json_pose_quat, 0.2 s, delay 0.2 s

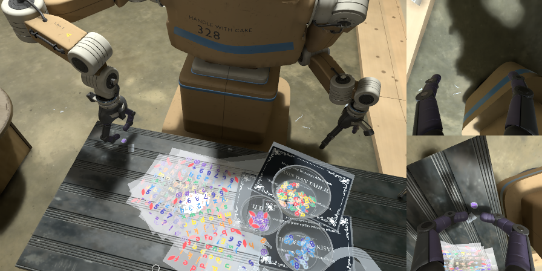R 389 -278 436, 0 0 -100, -93 36 0, 19, tips 0 -18 130, 0 18 130. L 139 419 295, 0 0 -100, 64 -77 0, 126, tips 0 75 146, 0 -74 147. Camera 870 95 1180, -58 -14 -81, -23 97 -1
{"right": {"position": [0.389, -0.278, 0.436], "rotation": [0.001, 0.568, -0.823, -0.001], "gripper": 0.019, "thumb": [0.000, -0.018, 0.130], "index": [0.000, 0.018, 0.130]}, "left": {"position": [0.139, 0.419, 0.295], "rotation": [0.001, 0.940, 0.342, -0.002], "gripper": 0.126, "thumb": [0.000, 0.075, 0.146], "index": [0.000, -0.074, 0.147]}}

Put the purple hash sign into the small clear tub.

{"right": {"position": [0.389, -0.278, 0.423], "rotation": [-0.002, 0.564, -0.826, 0.000], "thumb": [0.000, -0.018, 0.131], "index": [0.000, 0.018, 0.131]}, "left": {"position": [0.139, 0.419, 0.294]}}
